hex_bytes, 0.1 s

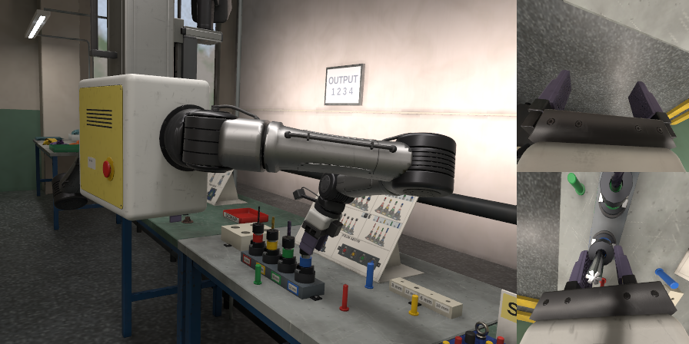R 149 329 1095, -30 93 23, 60 0 80, 35. L -285 340 1414, 0 100 0, 62 0 -78, 94. Base. Camera 458, 0 13 99, 100 -4 0

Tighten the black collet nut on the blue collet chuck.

8027E080173180CA01C1F800800800800800800000800800800
